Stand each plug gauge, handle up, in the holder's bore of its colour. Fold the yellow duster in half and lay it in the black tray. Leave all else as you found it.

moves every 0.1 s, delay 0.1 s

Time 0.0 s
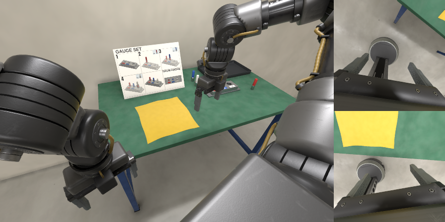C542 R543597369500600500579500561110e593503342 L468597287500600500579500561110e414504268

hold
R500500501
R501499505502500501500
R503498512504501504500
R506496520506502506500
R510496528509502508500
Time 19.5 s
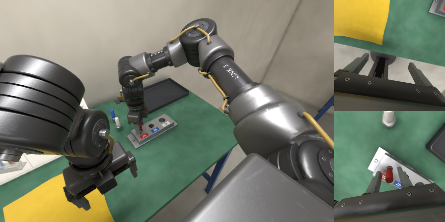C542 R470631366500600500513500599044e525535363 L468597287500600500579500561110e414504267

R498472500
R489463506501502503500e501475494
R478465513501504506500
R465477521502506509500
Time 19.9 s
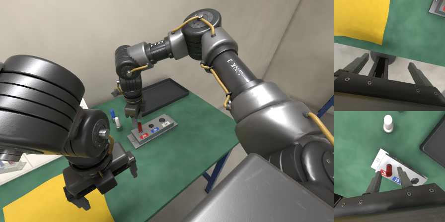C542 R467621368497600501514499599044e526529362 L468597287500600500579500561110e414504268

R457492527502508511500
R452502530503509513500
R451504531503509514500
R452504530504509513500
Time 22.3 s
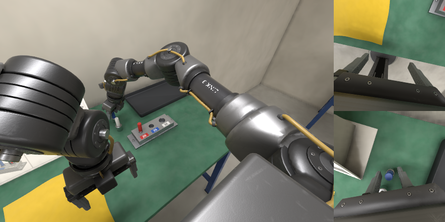C542 R430633391465593515538500593044e508549358 L468598287500600500579500561110e414504268

R500499500500500500460
R500499500500500500467
hold
hold
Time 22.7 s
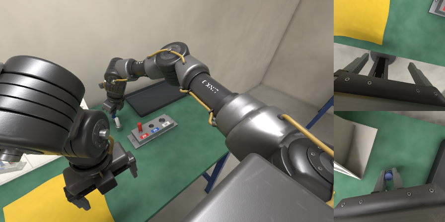C542 R430633392466593515538500593018e508549358 L468598287500600500579500561110e414504268

R500492499
R500478499
R509467497500497500500e515473504
R524465493500493500500
R539472489499489500500
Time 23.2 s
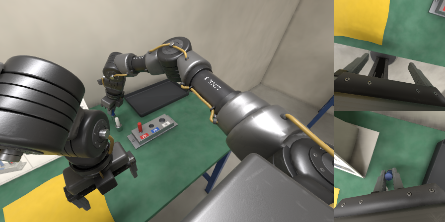C542 R431626391465593514537499593018e511543358 L468598287500600500579500561110e414504267

R548482487499486500500
R553490485499484500500
R554492483500483500500
R553491482500484500500e556488505
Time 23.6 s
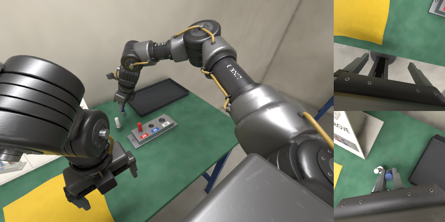C542 R448618386463593508520500598018e531535364 L468598287500600500579500561110e414504267

R553490481500484500500
R552493481499484499500
R552497481499484499500
R541505485500487500500
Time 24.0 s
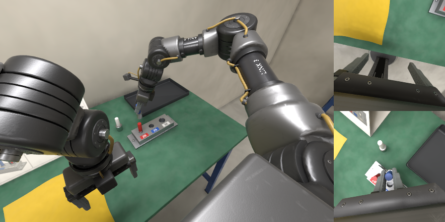C542 R469615380462593500499499600018e553531366 L468598287500600500579500561110e414504268

R525517490500493500500
R510520496
R502513499
R499503500500499500500
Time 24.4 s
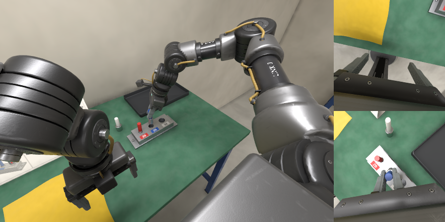C542 R481620375463593495487500599018e563535365 L468598287500600500579500561110e414504268

hold
hold
hold
hold
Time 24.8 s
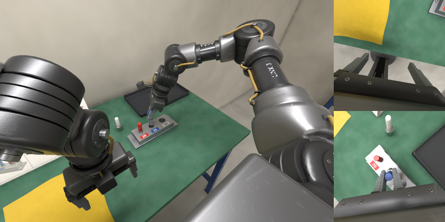C542 R481621375463593495486500599018e564535365 L468598287500600500579500561110e414504268

hold
hold
R500499499
hold
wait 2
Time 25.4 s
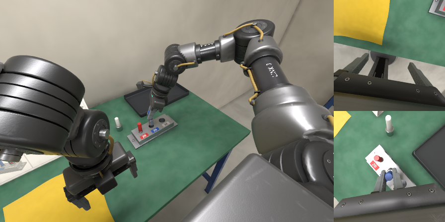C542 R481621375463593495486500599018e564535365 L468598287500600500579500561110e414504268

R499507499e497499500
R499514499e496503501
R500517499e497509502
R500516500e498509502
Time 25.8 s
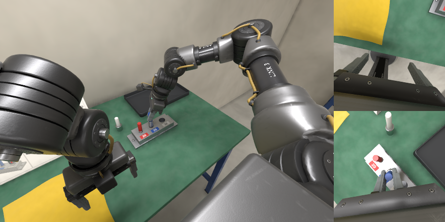C542 R480624375463593495486500599018e563535366 L468597287500600500579500561110e414504267

R501517499e498510502
R500515500
R500510499
hold
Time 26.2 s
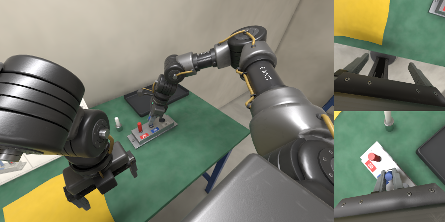C542 R481631375463593495486500599018e562539366 L468597287500600500579500561110e414504267

hold
hold
R500501500500500500526
hold
hold
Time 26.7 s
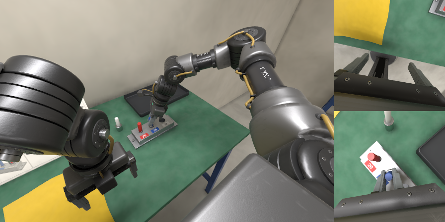C542 R480631375463593495486499599018e562540366 L468598287500600500579500561110e414504268

hold
hold
hold
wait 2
R500487500
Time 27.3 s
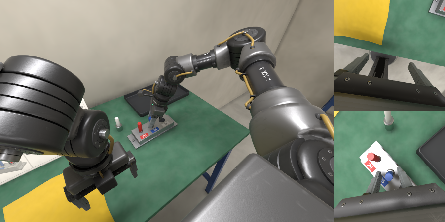C542 R480631375463593495486499599044e562540367 L468597287500600500579500561110e414504268

R499473500
R490463500500500497500
R479464499500500494500
R465477501501500490500e446475497
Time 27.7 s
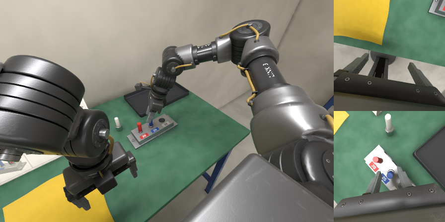C542 R478621375465593495486500599044e561536366 L468597287500600500579500561110e413504268

R455491502502500488500e428481494
R451502502502500486500e418488489
R452504502502500486500
R453504502502500486500
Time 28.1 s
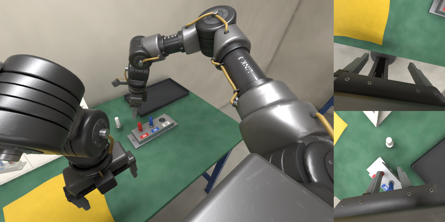C542 R461617376481598497486500599044e536528363 L468597287500600500579500561110e414504267

R454504502502500487500
R460503502502500489500
R470502501502500492500
R484500501
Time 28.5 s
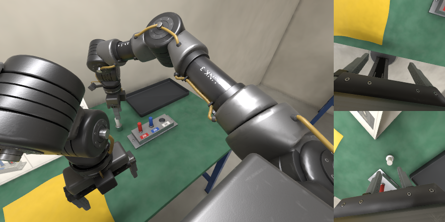C542 R444619377498600499486501599044e503530352 L468597287500600500579500561110e414504268

R495500501
hold
R501500501500500500500
R499500500
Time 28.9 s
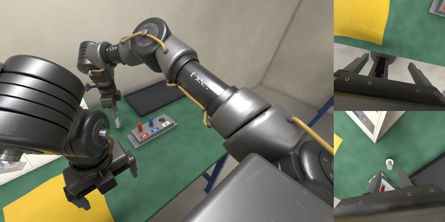C542 R441619377500600500486500599044e495532347 L468597287500600500579500561110e414504267

hold
hold
R500515501
R500529501
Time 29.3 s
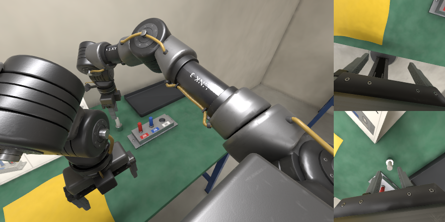C542 R441619377500600500486500599044e495532347 L468597287500600500579500561110e414504268

R500537501
R499533501
R500521500
R500508499
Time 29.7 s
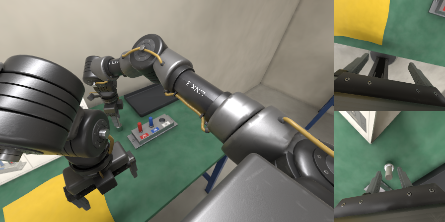C542 R441632377500600500486500599044e493541347 L468597287500600500579500561110e414504267

hold
hold
hold
R500500500500500500460 L500500500500500500460
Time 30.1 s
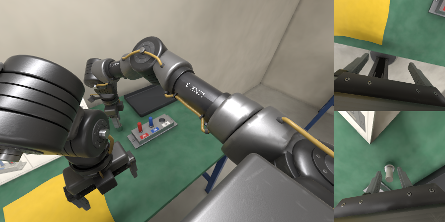C542 R441633377500600500486500599044e493542348 L468597287500600500579500561110e414504268

R500500500500500500460 L500500500500500500460
R500499500500500500460 L500500500500500500460
R500500500500500500463 L500500500500500500460
R500500500 L500500500500500500464
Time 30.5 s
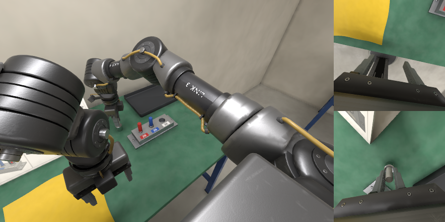C542 R441633377500600500486500599017e493542348 L468597287500600500579500561073e414504268

hold
hold
hold
R500493500 L492501496500497500500
R500482500 L478504491500492500500
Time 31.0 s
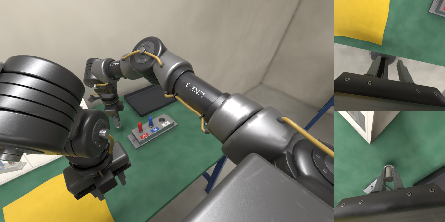C542 R441633377500600500486500599018e493542348 L468598287500600500579500561044e414504268

R506470502 L463506485500487500500
R516464505500501500500 L452508479500483500500
R530468509 L447509477501480500500
R540480512500501500500 L446510477500479501500
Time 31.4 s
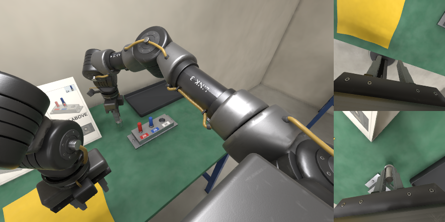C542 R444624378500600500486500599018e497535349 L456600282500600500569500573044e402506262

R547489514 L446510478500480501500e455508464
R548493515 L446510478500480501500e457509461
R549492514 L445510477500480501500e457510457
R548492511 L445509477500480501500e460513455
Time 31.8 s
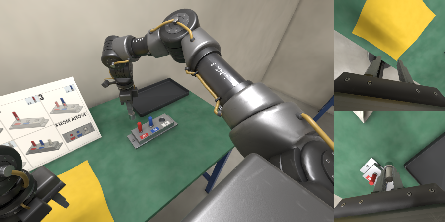C542 R461618384500600500487500599018e514528357 L433604273499600500545500589044e383510247

R549492507 L445509477500480501500e463514452
R550492503 L446509478500480501500e466515450
R549494498500499500500 L446510478500480501500e471515449
R545499494 L446510477500480501500e478510448
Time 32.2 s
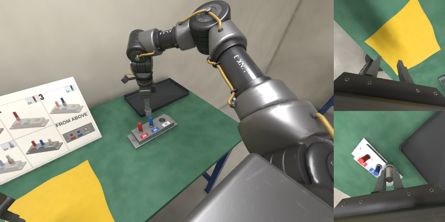C542 R481615387500600500487500599018e534525362 L411608264499600500519500598044e368516228

R535507493 L450509479500482501500e485504453
R520515495 L459507483500485501500e489504462
R507517498 L473504489500490500500e493505475
R501511500 L486502495500495500500
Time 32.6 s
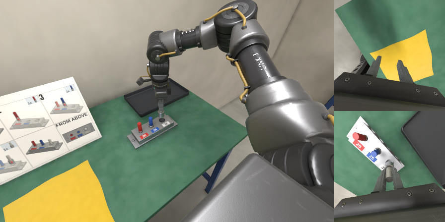C542 R495618385500600500487500599018e548525364 L392611256498600500494500600044e360519210

L495501499
L500500500500500501500
hold
R500499500
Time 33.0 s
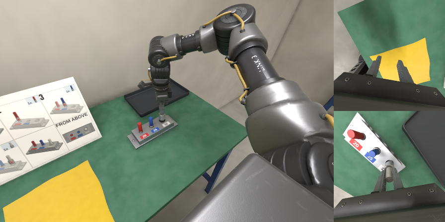C542 R495621385500600500487500599018e548527364 L388612254499600500489500599044e360520206

hold
hold
hold
R500506500
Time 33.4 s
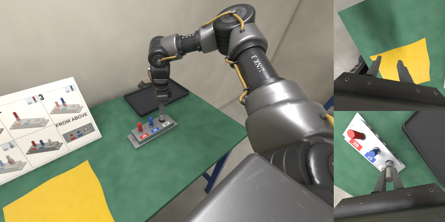C542 R495621385500600500487500599018e548527364 L388612254498600500489500599044e360520206

R500513500
R500517500
R500517500e499516504
R500516500e500518504
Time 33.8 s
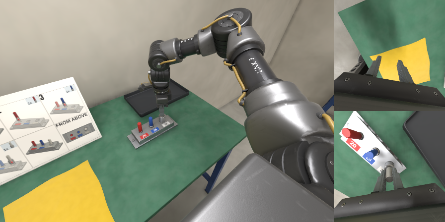C542 R495625385500600500486500599018e547530365 L388612254498600500489500599044e360520206

R500515500e501518504
R500509500e500510502
hold
hold
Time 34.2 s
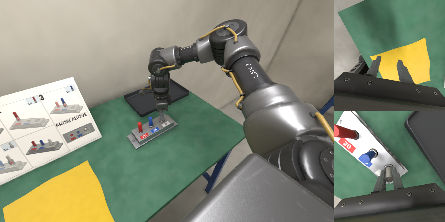C542 R495631385500600500487500599018e547536366 L388612254498600500489500599044e359520206

hold
hold
R500502500500500500518
hold
hold
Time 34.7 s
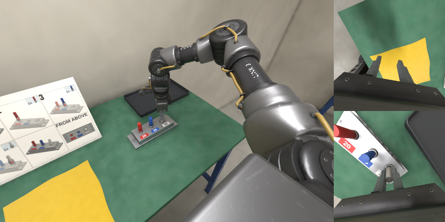C542 R495631386500600500487500599018e547536367 L388612254498600500489500599044e359520207

R500500500
hold
hold
hold
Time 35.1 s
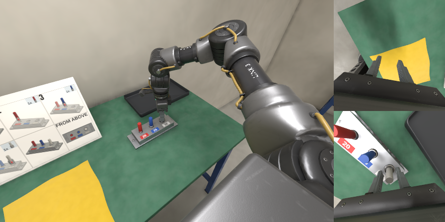C542 R495631385500600500487500599036e547536366 L388612254498600500489500599044e360520206

hold
R500483500 L500501502500498500492
R498467497500499500500 L500503503500496500500
R489461485500497500500 L500505504500494500500
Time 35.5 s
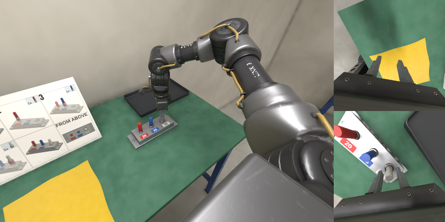C542 R495627385500600500486500599036e548535366 L388612255498600500488500599044e360520206

R480466471500495500500 L500506505500493500500
R471480460500493500500e480483494 L500507507500491499500
R466494455500492499500 L500508507500491499500
R464502451500491499500 L501508508500491500500
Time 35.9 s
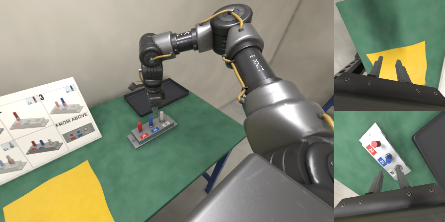C542 R486616374500600501479499598036e545527364 L388615257499600499477500597036e359521210

R463503450500491500500 L501508508500490500500
R464504450499491500500 L501508508500490500500
R464504450499491500500e458499490 L501508508501491500500
R464505450499490500500e456499487 L500507508501491500500
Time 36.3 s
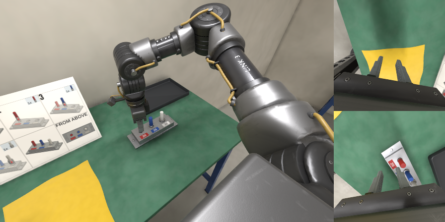C542 R472617354500600500467500594036e530526362 L389618260499600499464500593036e359524213

R464506451500490500500e455502485 L500508507500490499500
R464507451500491500500e454504482 L500508507500490499500
R463507451500491501500e454503479 L501508508500491500500
R463508451499491501500 L501508508500491500500
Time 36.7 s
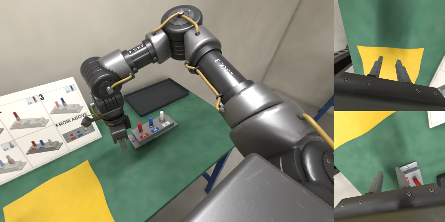C542 R457620334501600501455500589036e512527356 L389621263500600499452501588036e360526217

R464508452499490500500 L501507508501491500500
R463509452500490500500 L500506507501491500500
R464508453500491500500 L500506506500492500500
R469507459500492500500 L500504504500494500500
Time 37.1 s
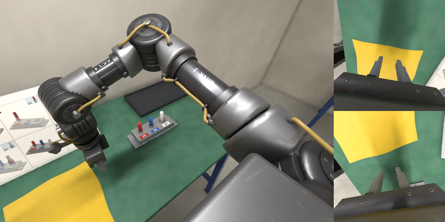C542 R443624314500600500443500582036e493529345 L389624266500600500442500581036e360528220

R476505469500494501500e474503475 L501503503500496500500
R487503482
L501501501
R500500500499500500500
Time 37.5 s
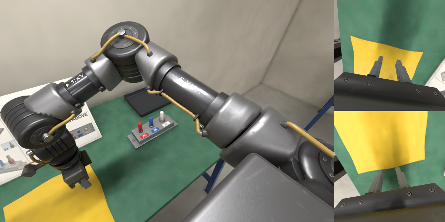C542 R435625304500600501438500578036e481531334 L389625267500600500438500578036e360529222

hold
hold
hold
hold
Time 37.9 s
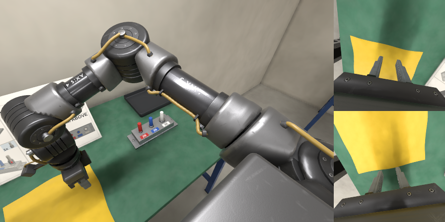C542 R434625304500600500438500578036e481531334 L389626267500600500438500578036e360530221

hold
hold
hold
R501500500
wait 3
R500512499500499500500 L501511499500499500500
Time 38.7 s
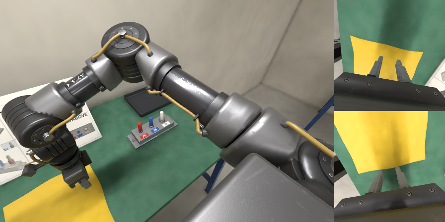C542 R435625304500600500438500578036e481532335 L389626267500600500438500578036e360530221

R499525498 L502524497
R499536497500499500500 L502536495500499500500e496523505
R499538498501499500500 L501538496e497524506
R500533498 L500533497500499500500e497522504
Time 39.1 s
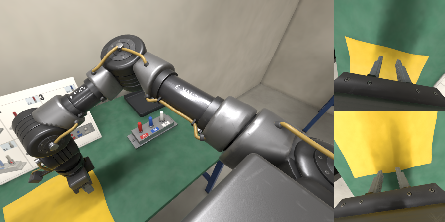C542 R434634303500600500437500578036e480538334 L390633266500600500437500578036e359535223

R500523499 L501523499e499516505
R501515500 L501515500
R500511500 L501511500
R500507500 L500507500
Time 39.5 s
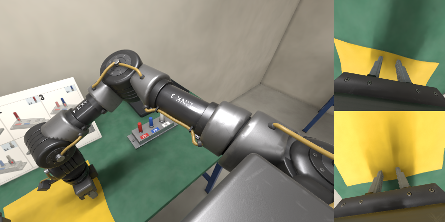C542 R434645303500600500437500577036e478545333 L390645266500600500436500577036e359542225

hold
hold
R500503500499499500490 L500504500500500499490
R500503500499499500490 L500504500500500499490
